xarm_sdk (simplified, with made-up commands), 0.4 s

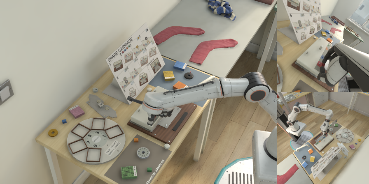R 699 31 75, 10 -1 -99, -28 -96 -2, 5, tips 25 48 154, 26 85 156, 9 64 89, -14 61 80, -31 60 73. Base. Camera 577 1190 1391, 12 -71 -70, -98 -18 1
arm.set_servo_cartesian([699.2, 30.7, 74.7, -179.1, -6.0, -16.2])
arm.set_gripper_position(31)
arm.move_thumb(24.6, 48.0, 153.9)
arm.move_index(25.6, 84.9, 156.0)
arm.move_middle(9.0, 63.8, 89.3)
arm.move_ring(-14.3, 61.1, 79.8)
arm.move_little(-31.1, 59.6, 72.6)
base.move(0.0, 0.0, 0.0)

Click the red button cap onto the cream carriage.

arm.set_servo_cartesian([707.9, 8.6, 68.5, -181.0, -0.2, -21.2])
arm.set_gripper_position(0)
arm.move_thumb(24.6, 52.5, 152.4)
arm.move_index(26.6, 79.1, 153.2)
arm.move_middle(9.0, 63.8, 89.2)
arm.move_ring(-14.5, 61.6, 79.4)
arm.move_little(-30.5, 59.6, 72.6)
